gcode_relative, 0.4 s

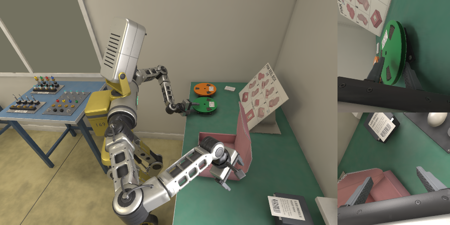R 476 -383 204, 48 -1 -88, -67 -65 -36, 100. L 468 246 44, 88 32 -35, -32 -12 -94, 42. Base. Camera 241 -737 858, 2 76 -64, 99 -10 -8

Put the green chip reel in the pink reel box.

T2 G91 G1 X2.2 Y0.5 Z6.9 A0.0 B0.0 C0.0 S8.7
M100 (base) -0.3 0.1 0.0
